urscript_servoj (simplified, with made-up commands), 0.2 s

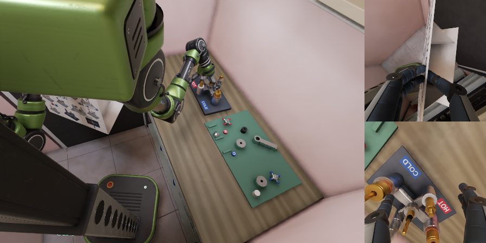R joints 19 24 85 -41 -101 -108, 561 -459 970, -1 0 -100, 21 98 0, 126, tips 0 -73 146, 12 74 147, -12 74 146. L joints -8 -4 142 -5 -103 160, 407 224 1072, -4 28 -96, 94 -32 -13, 0, tips 0 7 144, 12 -6 146, -12 -7 146. Torso joints 702. Base. Camera -175 -321 1671, 56 -4 -82, 5 -100 8
right: servoj([0.3289, 0.4197, 1.4881, -0.7099, -1.7572, -1.8838])
right: rq_move(0)
right: set_thumb([0.000, -0.073, 0.146])
right: set_index([0.012, 0.074, 0.147])
right: set_middle([-0.012, 0.074, 0.146])
left: servoj([-0.1416, -0.0745, 2.4803, -0.0937, -1.7963, 2.7910])
left: rq_move(255)
left: set_thumb([0.000, 0.007, 0.144])
left: set_index([0.012, -0.006, 0.146])
left: set_middle([-0.012, -0.007, 0.146])
set_torso([0.702])
set_base([0.000, 0.000, 0.0000])

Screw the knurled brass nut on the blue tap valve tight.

right: servoj([0.3776, 0.4493, 1.4431, -0.6962, -1.7118, -1.9085])
right: set_thumb([0.000, -0.075, 0.146])
right: set_index([0.012, 0.074, 0.146])
left: servoj([-0.1432, -0.0750, 2.4856, -0.0950, -1.7997, 2.7916])
left: set_thumb([0.000, -0.017, 0.130])
left: set_index([0.012, 0.018, 0.131])
left: set_middle([-0.012, 0.017, 0.132])
set_base([0.000, 0.000, -0.0001])
